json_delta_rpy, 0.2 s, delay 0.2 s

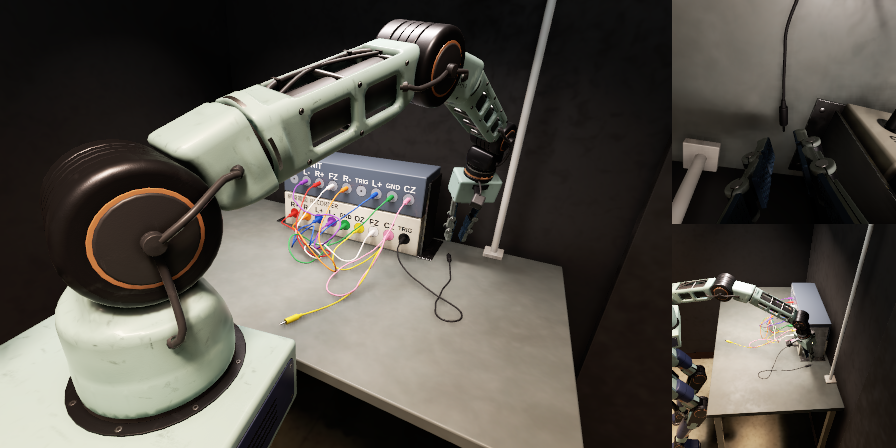R 716 -277 85, 32 11 -94, -33 94 -1, 26. Base. Camera -157 -224 444, 88 28 -39, 31 -95 3

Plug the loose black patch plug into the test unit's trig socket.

{"arm": {"position": {"x": -0.3, "y": 1.9, "z": -14.5}, "rotation": {"roll": 0.0, "pitch": 0.0, "yaw": -4.8}}}
